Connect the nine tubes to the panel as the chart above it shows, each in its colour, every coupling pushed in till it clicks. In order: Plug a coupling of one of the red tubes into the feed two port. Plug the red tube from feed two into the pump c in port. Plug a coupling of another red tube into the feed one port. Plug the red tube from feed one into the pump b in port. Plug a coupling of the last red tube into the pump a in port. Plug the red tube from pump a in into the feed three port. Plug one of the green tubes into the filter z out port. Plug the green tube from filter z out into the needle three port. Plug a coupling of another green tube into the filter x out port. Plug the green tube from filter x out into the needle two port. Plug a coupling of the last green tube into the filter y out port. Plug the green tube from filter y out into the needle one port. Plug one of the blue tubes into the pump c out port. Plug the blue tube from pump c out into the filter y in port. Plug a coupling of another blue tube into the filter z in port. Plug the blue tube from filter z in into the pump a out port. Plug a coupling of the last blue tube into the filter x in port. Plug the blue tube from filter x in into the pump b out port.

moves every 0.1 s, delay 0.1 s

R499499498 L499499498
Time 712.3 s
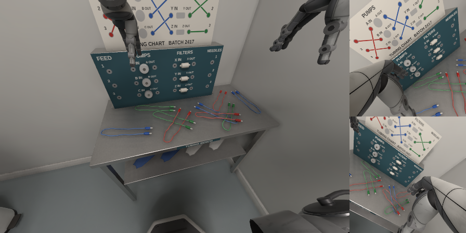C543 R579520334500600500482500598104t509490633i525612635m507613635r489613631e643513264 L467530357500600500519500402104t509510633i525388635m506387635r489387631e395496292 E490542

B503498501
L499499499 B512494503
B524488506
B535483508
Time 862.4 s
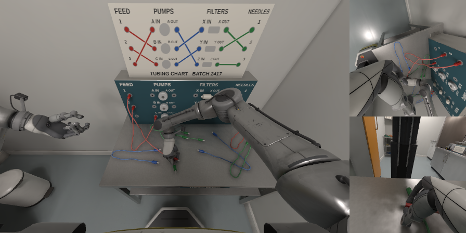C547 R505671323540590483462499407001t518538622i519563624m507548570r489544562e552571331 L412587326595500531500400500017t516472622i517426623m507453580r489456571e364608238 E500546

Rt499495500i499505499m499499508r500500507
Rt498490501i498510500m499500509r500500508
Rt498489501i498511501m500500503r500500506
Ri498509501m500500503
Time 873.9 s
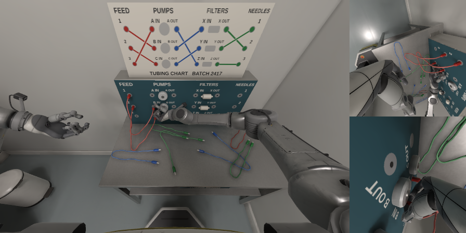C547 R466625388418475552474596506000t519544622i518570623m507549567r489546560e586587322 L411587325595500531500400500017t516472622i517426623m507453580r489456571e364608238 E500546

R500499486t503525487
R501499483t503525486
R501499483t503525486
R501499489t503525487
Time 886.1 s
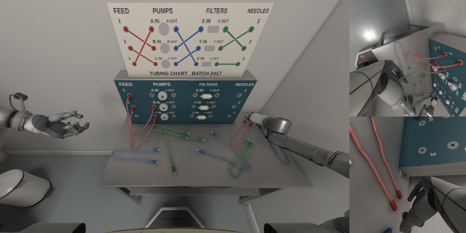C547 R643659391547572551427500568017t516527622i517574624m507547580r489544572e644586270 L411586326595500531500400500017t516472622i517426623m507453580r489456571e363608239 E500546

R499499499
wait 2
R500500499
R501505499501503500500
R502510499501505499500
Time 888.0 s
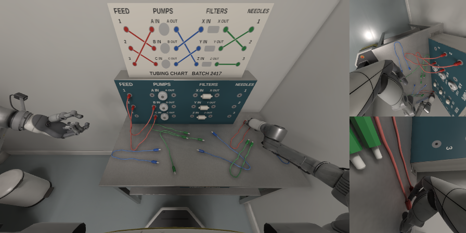C546 R646670388551570549432499573017t516528622i517574624m507547580r489544572e639599267 L411587326595500531500400500017t516472622i517426623m507453580r489456571e364608239 E500546

R493501499
R493501499t501505500i501495500
Rt501505500i501495500
Rt501505500i501495500
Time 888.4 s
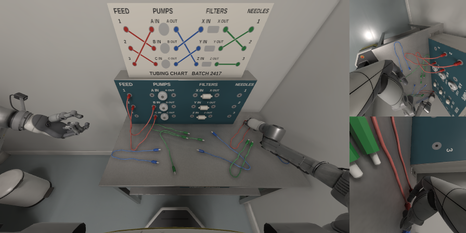C546 R644670389552570549432499573010t517532622i518569623m507547580r489544572e639600267 L411586326595500531500400500017t516472622i517426623m507453580r489456571e364608239 E500546

R499502498t501505500i501495500
Rt501505500i501495500
R500502498t500501500i500499500
Rt501509496i502490495m500500499r500500498
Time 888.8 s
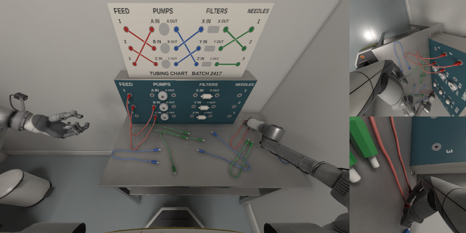C546 R644670389552570549432499573003t517538623i518567624m507547580r489544572e639600267 L411587326595500531500400500017t516472622i517426623m507453580r489456571e364608239 E500546

Rt502518492i504481489m500500497r500500497
Rt502524488i505475485m500500496r500500497
Rt502523490i504477487r500500497
Rt502523490m500500497r500500497
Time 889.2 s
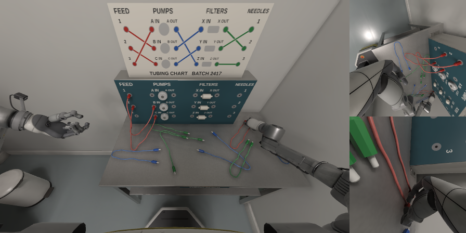C546 R644670389552570549432499573000t518539621i521565623m507547577r489544569e639600267 L411587326595500531500400500017t516472622i517426623m507453580r489456571e364608239 E500546

Rt502524489m500500497r500500497
Rt503524489m500500497r500500497
R500498498t503524489m500500497r500501497
R500492498t503524489m500500497r500501497
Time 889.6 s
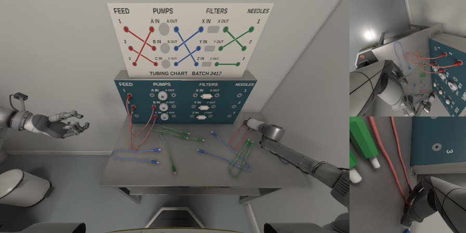C546 R644670388552570549432500573001t518539622i519565623m507547573r489544565e639599267 L411586326595500531500400500017t516472622i517426623m507453580r489456571e364608239 E500546

R499481498t502522491i504479489m500500497r500501497
R497470496t501516493i503484492m500500497r500501497
R488463490500498500500t501511496i502489496m500501497
R479462483500497500500t501511496i502488495r500501499
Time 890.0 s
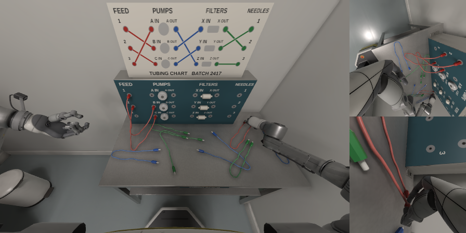C547 R642661387552570549431500573001t518539622i519565623m507547569r489545561e644591264 L411586326595500531500400500017t516472622i517426623m507453580r489456571e363608238 E500546

R470465475500495500500t501512496m500502499r500501499e517468485
R464468471500494500500t501514494i502486493
R460471468500493501500t501517493i502483492r500501500
R458475467499493501500t502519492i503481490
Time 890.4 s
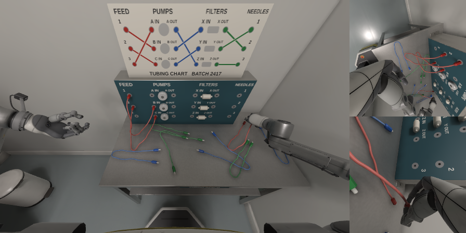C546 R629647377548570553426500568002t518539622i519565623m507549567r489546560e651579256 L411587326595500531500400500017t516472622i517426623m507453580r489456571e364609239 E500546

R457478467499492500500t502521490i504479488
R455481466500491500500t503524488i504477486
R455484465500490500500t503524489
R454485466500490501500t503524489
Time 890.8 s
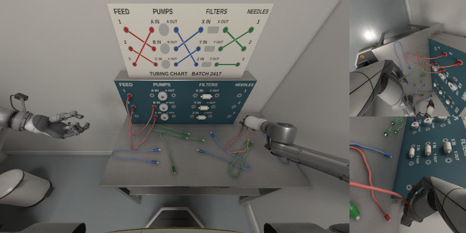C546 R613639365543570557420500560002t518539622i521565623m507549567r489547560e654573251 L411587326595500531500400500017t516472622i517426623m507453580r489456571e364609239 E500546

R453487469500489501500t503524489
R451491471499488501500t503524489i504478487
R449495474499487500500t503524488
R447498476500487500500t503524488
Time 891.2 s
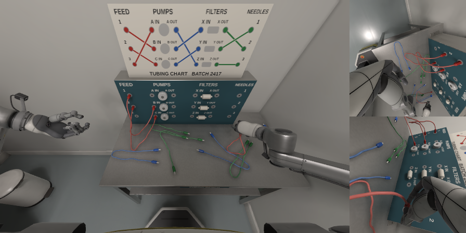C546 R593634352533570563412500547002t518539622i519565623m507549567r489547560e655571249 L411587326595500531500400500017t516472622i517426623m507453580r489456571e364609239 E500546

R447500477500486500500t503524489
R447500478500486501500t503522490i503480488
R446503481499486501500t503523490i503479488
R446507484499485501500t503524489i504478487
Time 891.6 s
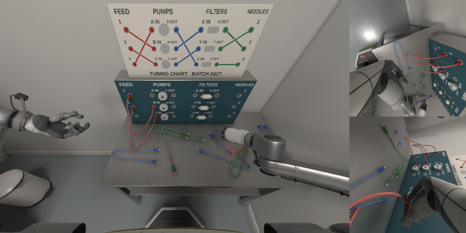C546 R568634342519570569404500527002t518539622i519565623m507549567r489547560e651579255 L411587326595500531500400500017t516472622i517426623m507453580r489456571e364609239 E500546

R446511488500485500500t503524489e485524530
R447515491500485500500t503524488
R447517493499485501500t503524488
R448519494499486501500t503524488
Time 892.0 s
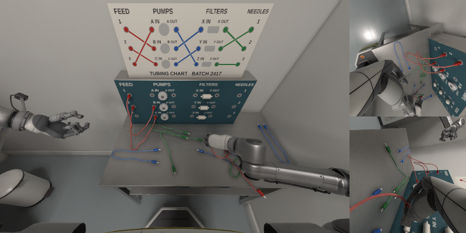C546 R544639338504570572400500506002t518539622i519565623m507549567r489547560e644590268 L411587326595500531500400500017t516472622i517426623m507453580r489456571e364608239 E500546

R454523497499487501500t503524488
R459528501500489501500t503524488
R466532504500491501500t503524488
R471532506499493500500t503524488
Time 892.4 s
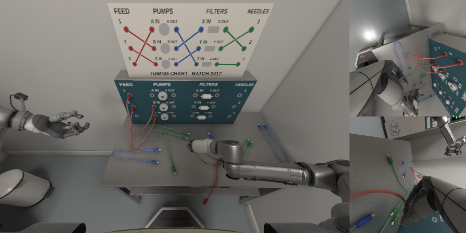C546 R527648337493570571400500490002t518539622i519565623m507549567r489547560e636598276 L411587326595500531500400500017t516472622i517426623m507453580r489456571e364608239 E500546

R480525505499495500500t503524488
R487516503t503524488
R495508500500499501500t503524488
R499502499t503520492i504482491
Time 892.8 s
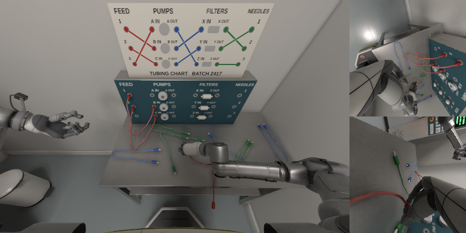C547 R517659339488570570401500483002t518539622i519565623m507549567r489547560e627606280 L411587326595500531500400500017t516472622i517426623m507453580r489456571e364608238 E500546

Rt502514494i503487494m500500499r500500499
Rt501510496i499490495
hold
Rm500500501r500500501
